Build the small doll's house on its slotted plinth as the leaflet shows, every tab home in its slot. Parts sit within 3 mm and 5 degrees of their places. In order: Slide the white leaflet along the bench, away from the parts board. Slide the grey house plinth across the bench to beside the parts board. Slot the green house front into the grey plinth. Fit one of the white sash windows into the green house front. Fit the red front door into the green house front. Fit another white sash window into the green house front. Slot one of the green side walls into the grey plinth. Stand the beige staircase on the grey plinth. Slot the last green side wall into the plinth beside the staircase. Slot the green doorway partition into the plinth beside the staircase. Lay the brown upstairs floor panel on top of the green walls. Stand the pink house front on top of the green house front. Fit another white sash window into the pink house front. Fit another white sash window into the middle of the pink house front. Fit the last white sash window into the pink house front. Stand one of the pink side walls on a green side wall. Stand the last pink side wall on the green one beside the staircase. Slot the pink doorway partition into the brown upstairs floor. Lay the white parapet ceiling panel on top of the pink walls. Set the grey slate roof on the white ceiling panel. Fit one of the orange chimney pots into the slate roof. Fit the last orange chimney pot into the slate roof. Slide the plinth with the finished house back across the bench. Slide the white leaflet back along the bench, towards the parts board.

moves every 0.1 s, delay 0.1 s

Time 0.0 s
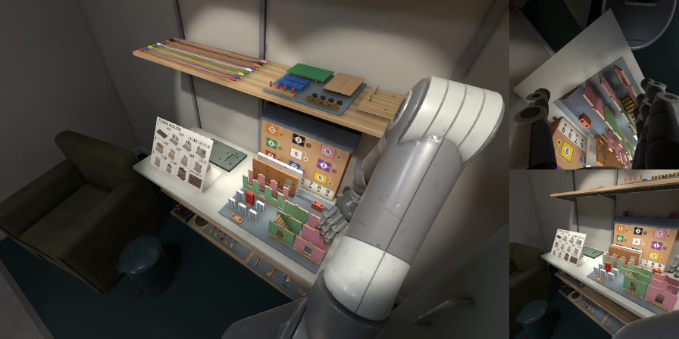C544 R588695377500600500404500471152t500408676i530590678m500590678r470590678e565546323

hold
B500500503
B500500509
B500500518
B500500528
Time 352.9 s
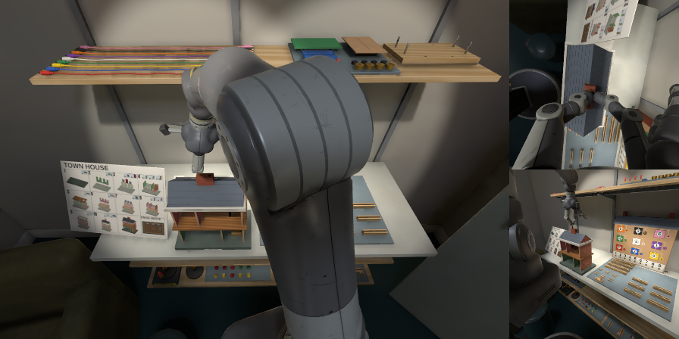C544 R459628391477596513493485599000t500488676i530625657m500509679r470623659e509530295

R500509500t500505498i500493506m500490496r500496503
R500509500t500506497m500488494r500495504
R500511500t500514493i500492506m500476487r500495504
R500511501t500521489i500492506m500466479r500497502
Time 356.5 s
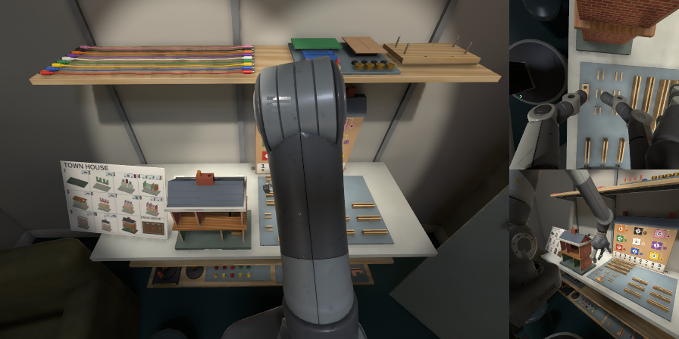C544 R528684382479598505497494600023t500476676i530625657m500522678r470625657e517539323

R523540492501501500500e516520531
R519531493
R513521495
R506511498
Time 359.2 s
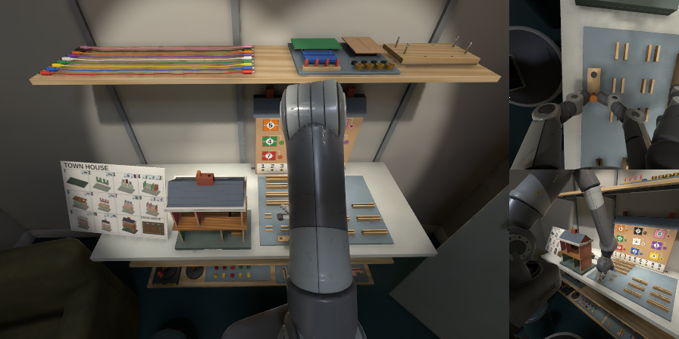C544 R540713378479598507500493600009t500481676i530625657m500513679r470625657e527555344

Rt500512496i500493506m500487494r500494505
Rt500513495i500493506m500483492r500493506
Ri500492506r500492506
Ri500492506r500492506
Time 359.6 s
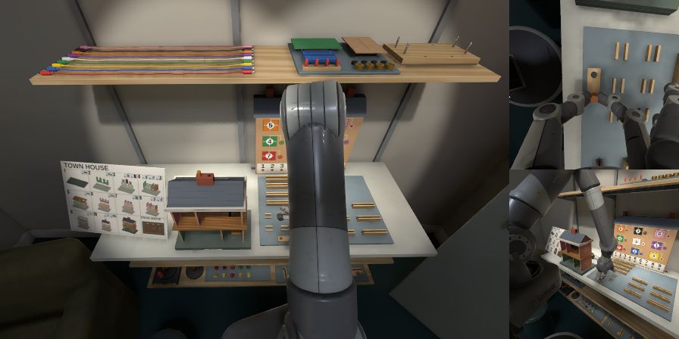C544 R540713378479598507500493600006t500484675i530618662m500513678r470619662e527555344

Rt500507498i500492506m500488495r500492506
Rt500504499i500492505m500492497r500492505
Ri500492505r500492505
R500499500i500492505r500492505
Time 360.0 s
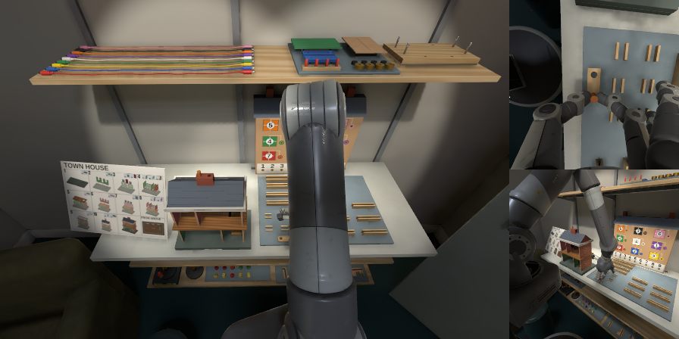C544 R540713378479598507500493600006t500483676i530609669m500513678r470609668e527555344

R500493500i500492505r500492505
R499484500r500492504
R494472502501499500500
R488463503
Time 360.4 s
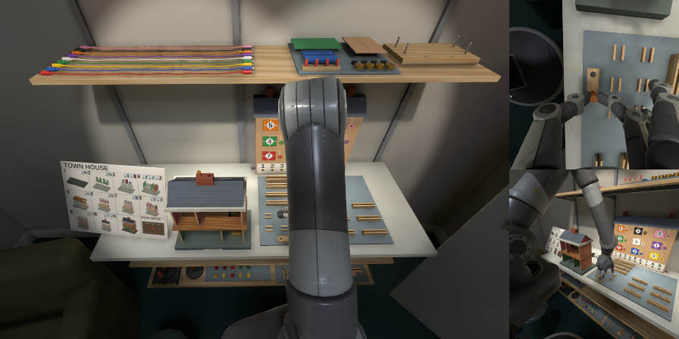C544 R539708378479598507499492600006t500483676i530600674m500513678r470599674e526553342

R482457505r500499501
R479454506500499500500t500507498i500499500m500489496r500498501
R478454507t500508497m500488495
R477454508500499500500t500509496i500498500m500486494r500498501e486481463
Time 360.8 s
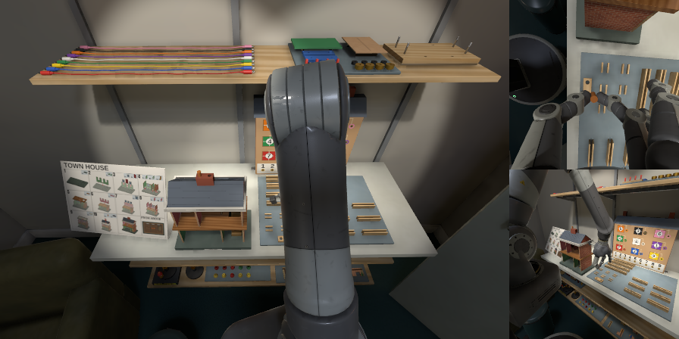C544 R531689380479597508498491600006t500483676i530599675m500513678r470597675e520541327

R475454508t500510496i500497501m500484493
R474455508500499500500t500511496i500496501m500482492r500499501
R475456508500498500500
R474456509500498500500
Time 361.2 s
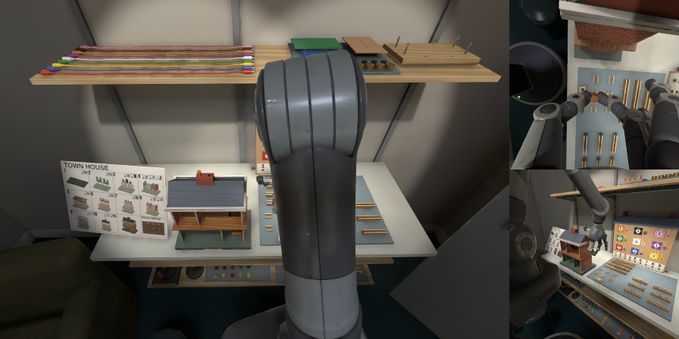C544 R521668384479597509497490599005t500484676i530595676m500513678r470596676e516533310

R473456509501499500500r500499500
R472456508
R471457507501499500500
R470459508
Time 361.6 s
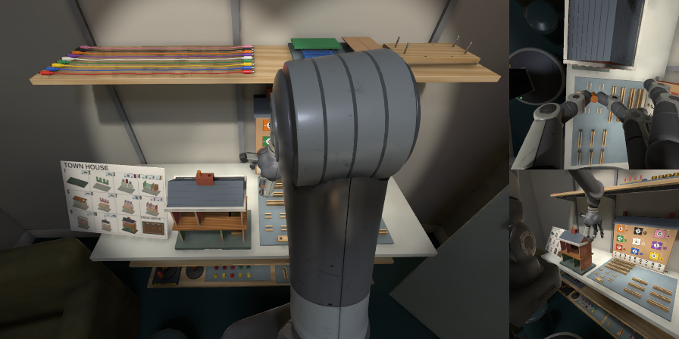C544 R508648388480597510495489599005t500484676i530594676m500513678r470594676e519529298

R466462508501499500500
R462466507502498500500
R457474505503498500500t500508496i500500501m500485493
R452483503504499501500t500507497m500487494
